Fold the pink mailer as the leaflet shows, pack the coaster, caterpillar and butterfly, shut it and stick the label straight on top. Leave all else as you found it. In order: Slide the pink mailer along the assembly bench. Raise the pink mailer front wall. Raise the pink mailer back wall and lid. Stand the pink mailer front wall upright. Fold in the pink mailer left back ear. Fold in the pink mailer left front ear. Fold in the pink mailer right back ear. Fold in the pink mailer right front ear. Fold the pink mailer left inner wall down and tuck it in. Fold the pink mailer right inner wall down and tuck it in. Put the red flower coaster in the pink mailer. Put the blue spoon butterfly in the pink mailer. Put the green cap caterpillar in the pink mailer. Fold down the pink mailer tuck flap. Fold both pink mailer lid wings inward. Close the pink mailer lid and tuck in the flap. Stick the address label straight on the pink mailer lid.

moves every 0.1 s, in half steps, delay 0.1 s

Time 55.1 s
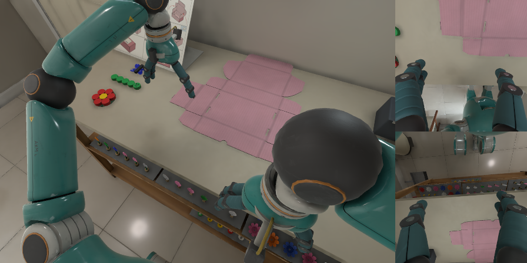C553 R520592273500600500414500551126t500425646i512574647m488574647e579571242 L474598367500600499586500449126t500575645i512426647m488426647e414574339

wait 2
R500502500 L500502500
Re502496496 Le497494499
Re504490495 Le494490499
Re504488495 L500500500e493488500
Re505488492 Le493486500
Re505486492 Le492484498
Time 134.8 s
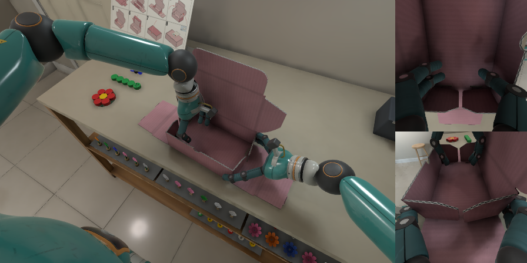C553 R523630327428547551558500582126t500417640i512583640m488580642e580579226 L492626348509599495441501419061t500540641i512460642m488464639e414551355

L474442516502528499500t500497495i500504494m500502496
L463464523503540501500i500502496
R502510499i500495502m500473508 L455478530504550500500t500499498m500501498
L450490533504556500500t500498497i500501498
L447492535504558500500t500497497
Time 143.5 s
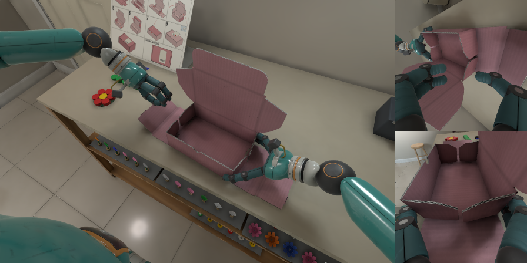C553 R524630327428547552558499581126t500416639i512580642m488579643e580579226 L467610361567568471452570552048t500533629i512468631m488468631e361559347

L481502512499502491500
L500498500
hold
Rt500518507i500485506
hold
L500502500
L500504500
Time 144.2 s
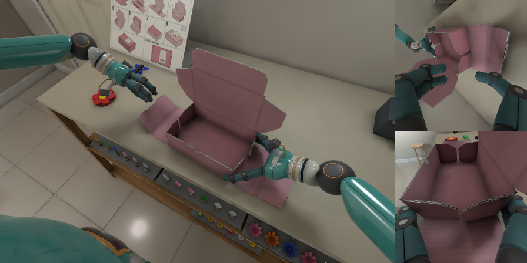C553 R524630327428547552558499581126t500416639i512579642m488578643e581580226 L459611366574559468461576552048t500533629i512468631m488468631e355561344

Rt500517507i500484506
hold
hold
R500510500 L468512520503498505500
Rt500516507m500483506 L437526539506496510500
L435544540508494514500
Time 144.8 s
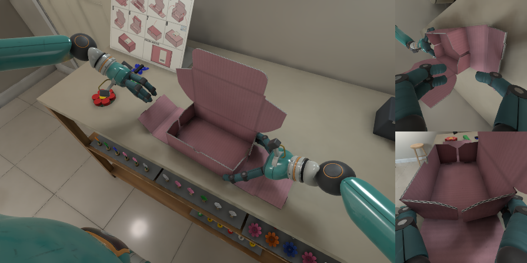C553 R524630327428547552558499581126t500415638i512579642m488578643e581580226 L457612367573561469460575553048t500533629i512468631m488468631e355560343

R500510500 L457560529509494515500
L482566513509494515500
L507562496508496514500
Rt500510506i500489505m500490504 L537542477e519510512
Rt500507504i500497502m500494502 L556520465500500500500e523508514
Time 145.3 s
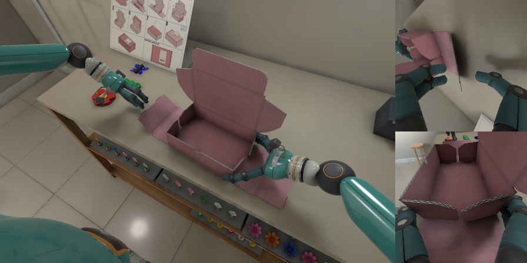C553 R524630327429547552559499581126t500415638i512578642m488578643e580580226 L447627373566572478448564556048t500533629i512468631m488468631e353562342

Rt500505503i500501500m500498500 L540506473
Rt500507504m500499500
Rt500513506i500494502m500495502 L501498502
Rt500519508i500486505m500488505
Rt500520508i500484506m500485505
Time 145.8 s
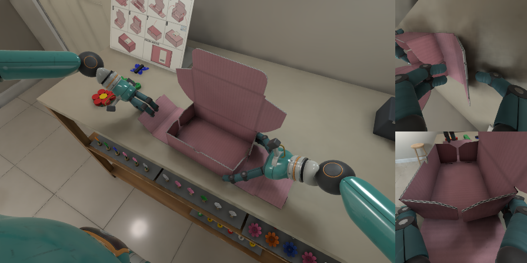C553 R524630327428547551558500581126t500415639i512581641m488580642e580580226 L455630368566572478448564556048t500533629i512468631m488468631e356563344

Rt500520508i500484506m500483506 L500500500
Rt500515507i500488505m500486505
Rt500513506i500489505m500488505
Rt500511505i500491504m500490504
Rt500509504i500492504m500492503
Rt500508504i500493504m500493503
Rt500507504i500494503m500494502
Rt500508504m500495502
Rt500504502i500496501m500497501
Rt500501500i500499500m500500501
Ri500500501m500500501
Rt500501500i500500501m500499500
Rt500501501i500499501
hold
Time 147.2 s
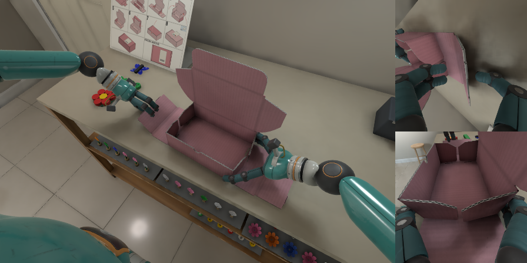C553 R524630327428547551558500581126t500413637i512583641m488580642e580580226 L455630368566572478448564556048t500533629i512468631m488468631e356563344

Ri500497501
R501504502t500500499i500499500m500501500
R501508502i500499499m500501499
R501508502i500500499
Rt500500501
Rt500497499i500504499m500503499
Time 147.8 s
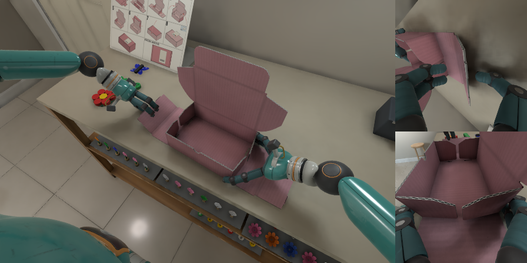C553 R524632327428547551558500581126t500412636i512582640m488581641e580581227 L455630368566572478448564556048t500533629i512468631m488468631e356563344

Rt500504503i500498502m500498502
Rt500511506i500492504m500492504
Rt500510505m500492504
Rt500506503i500494503m500496502
Rt500502501i500499501m500498501
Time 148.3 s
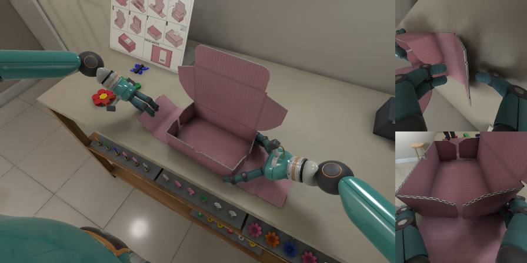C553 R524632327428547551558500582126t500414638i512581641m488580642e580581227 L455630368566572478448564556048t500533629i512468631m488468631e356563344

Rt500499500i500503500m500501500 L502500499499500498500
Rt500497499m500501500 L510492494494504490500
R500502500i500502499m500502499 L519482488488506481500
Ri500499500m500500501 L524476483485506479500
Ri500498501 L525476480485506479500
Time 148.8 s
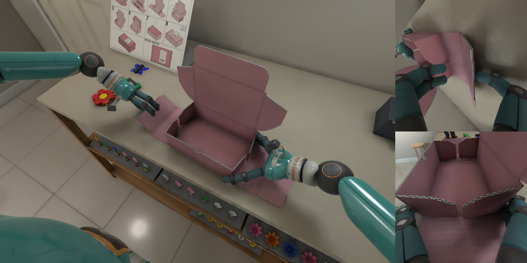C553 R524632327428547551558500581126t500411636i512584640m488581642e580581227 L457628367570566473454570554048t500533629i512468631m488468631e356566344

L526478481486506478500
Ri500499501 L526480481487506480500
Rm500500499 L528484480492506486500e507530500
L528486480493504493500
L518492487495502496500t500499501
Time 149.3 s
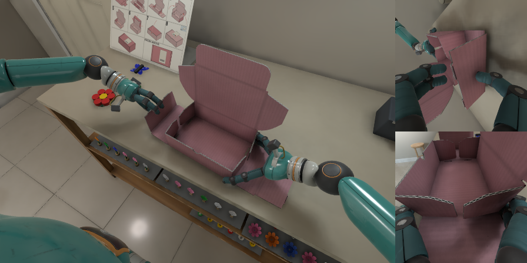C553 R524632327428547551558500581126t500410636i512585640m488582642e580581227 L464622361579549463471583548048t500533629i512468631m488468631e358573345

Rt500501500
hold
Lt500499501
Ri500498501
Rt500500501i500499501
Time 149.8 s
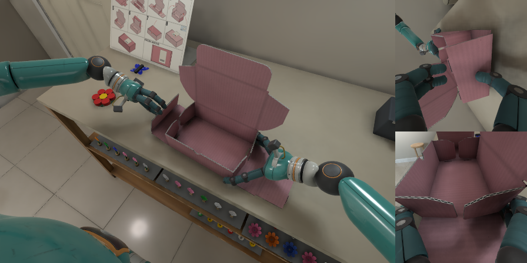C553 R524632327428547551558500581126t500410635i512586639m488582641e580581226 L466620360579547461472584546048t500533629i512468631m488468631e359574345

R498496501t500500501i500499500
R498494501t500499499i500501499m500501499
Rt500499498i500502498m500502498
Rt500499498i500501499
R497498502
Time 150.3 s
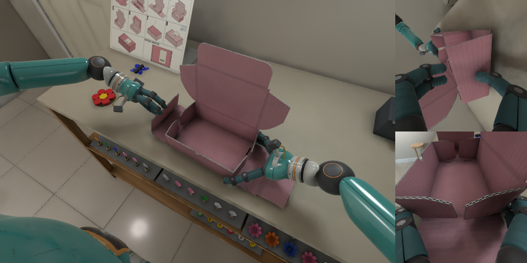C553 R525631327428547551558500581126t500408634i512588638m488583640e580580226 L467621360579547461473584546048t500533630i512468631m488468631e359574345

hold
Rt500498499i500499501m500503499
Rt500503502i500495503m500499501
Rt500502502i500496503m500499501 L505496497500498504500
Rt500503502 L518484491500494519500
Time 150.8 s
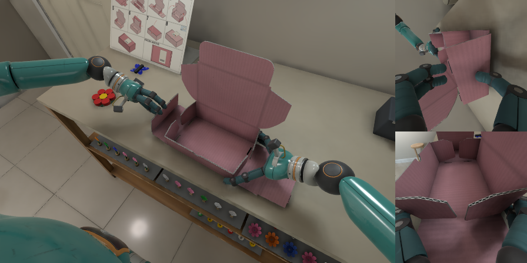C553 R524631327428547551558500581126t500407633i512590636m488585639e580580226 L467621360579547461472584546048t500533630i512468631m488468631e359574345

Ri500496503 L532474483501492532500t500500501
Rt500503502i500495503m500498501 L540470478506492541500
L545474477510494543500
Rt500501501i500496502m500499500 L548478475510494543500
Ri500498501m500501500 L550484471510494543500t500500501
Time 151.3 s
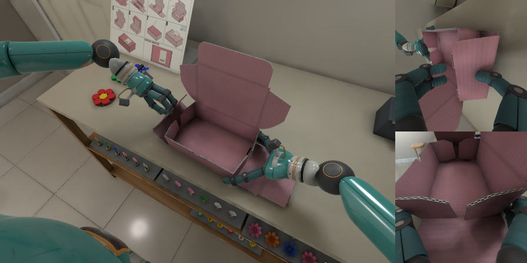C553 R524631327428547551558500581126t500408634i512589637m488584640e580580226 L474615356565569467448571547048t500533630i512468631m488468631e367563350

Rt500499500 L552492470512496542500e598458526
Ri500499500m500502499 L552498470511498538500t500500501
L549502472510498531500
Rm500501499 L541508475509498523500
Rt500500499i500500501 L531508481508498514500
